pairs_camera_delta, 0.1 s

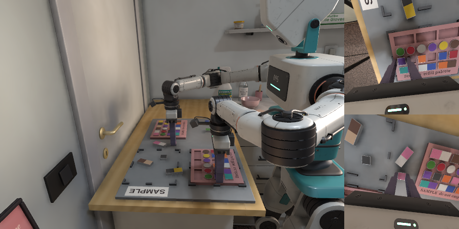R 5 127 1046, 5 94 35, 3 -35 94, 27. L 165 214 776, 5 94 34, 10 -35 93, 37. Base. Camera 509, -5 -94 -34

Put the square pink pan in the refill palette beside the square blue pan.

R: position x=+1 y=-6 z=-3 grip=-5 | L: position x=+0 y=-6 z=-2 | base forward=+0 left=+0 turn_left=+0.0
